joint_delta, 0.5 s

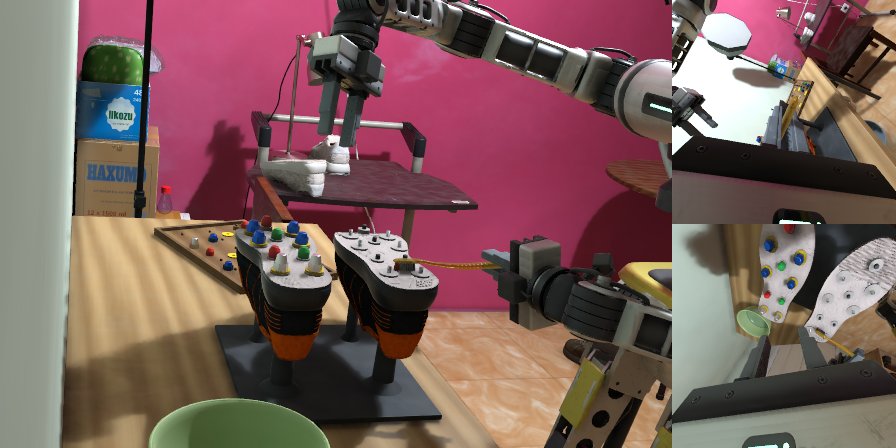R joints 104 16 -94 55 -66 72 -86, 605 -32 1135, 18 43 -88, -79 -47 -39, 40. L joints 6 38 -20 109 -63 54 -158, 388 74 989, 17 -98 -7, -17 4 -99, 8. Torso joints 460. Base. Camera 920 1096 1350, -27 -92 -28, -96 24 12

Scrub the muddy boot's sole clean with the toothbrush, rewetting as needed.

L519493492484497506510492 B500500500
